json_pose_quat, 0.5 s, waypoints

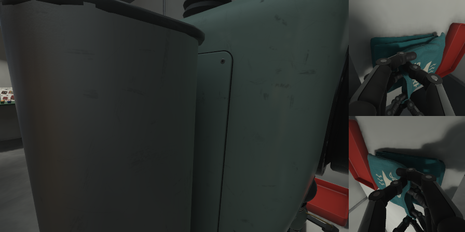R 396 -83 101, 50 8 -86, -86 -2 -50, 3, tips 0 -7 144, 23 -10 141, 0 13 148, -23 2 146. L 392 51 100, 51 -7 -86, 86 0 51, 4, tips 0 1 142, 23 8 141, 0 -21 147, -23 -8 146. Base. Camera -155 -163 533, 66 72 -22, 74 -68 1
{"right": {"position": [0.396, -0.083, 0.101], "rotation": [0.211, -0.697, 0.667, -0.158], "gripper": 0.003, "thumb": [0.000, -0.007, 0.144], "index": [0.023, -0.010, 0.141], "middle": [0.000, 0.013, 0.148], "ring": [-0.023, 0.002, 0.146]}, "left": {"position": [0.392, 0.051, 0.100], "rotation": [0.209, 0.687, 0.676, 0.163], "gripper": 0.004, "thumb": [0.000, 0.001, 0.142], "index": [0.023, 0.008, 0.141], "middle": [0.000, -0.021, 0.147], "ring": [-0.023, -0.008, 0.146]}, "base": [0.000, 0.000, 0.000]}

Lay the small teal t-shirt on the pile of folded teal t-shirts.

{"right": {"position": [0.367, -0.084, 0.081], "rotation": [0.199, -0.698, 0.672, -0.147], "gripper": 0.000, "thumb": [0.000, 0.012, 0.133], "index": [0.023, -0.011, 0.140], "middle": [0.000, -0.003, 0.141], "ring": [-0.023, -0.009, 0.141]}, "left": {"position": [0.364, 0.051, 0.080], "rotation": [0.196, 0.689, 0.681, 0.151], "gripper": 0.000, "thumb": [0.000, -0.015, 0.132], "index": [0.023, 0.009, 0.141], "middle": [0.000, -0.007, 0.142], "ring": [-0.023, 0.003, 0.141]}}
